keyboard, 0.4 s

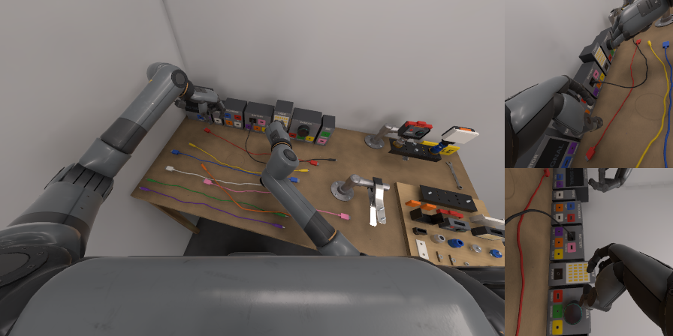R 115 491 466, 50 58 64, -56 -34 76, 13, tips 17 25 108, 26 66 109, 6 44 75, -13 40 67. L -151 464 526, 6 100 0, -85 5 -52, 11, tips 25 -24 124, 26 -69 122, 6 -35 76, -12 -33 68. Base. Head 0 58. Camera 1439, 0 85 53, 100 0 0

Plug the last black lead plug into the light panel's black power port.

R> d77 f15 s13 k5 e17 j17 x2 thumb 1 2 -1 index 0 1 0 ring 0 0 -1 L> index 0 -3 1
